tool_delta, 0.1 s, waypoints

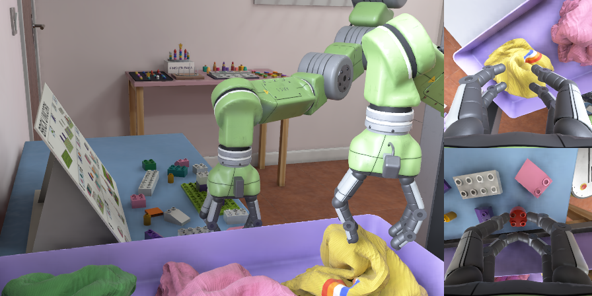R 28 426 829, 0 100 0, 98 1 17, 24, tips 18 -20 146, 18 21 146, -18 5 140, -18 -5 140. L 224 311 637, 0 100 0, -97 0 24, 42, tips 18 29 147, 18 -29 147, -18 -29 147, -18 29 147. Base. Camera 460, 1 29 96, 100 -3 0

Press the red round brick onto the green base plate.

R514503475500500500486t500531484i500458476m500476486r500524486 L499500500500500500499t500500500i500500500m500500500r500500500 B500500500
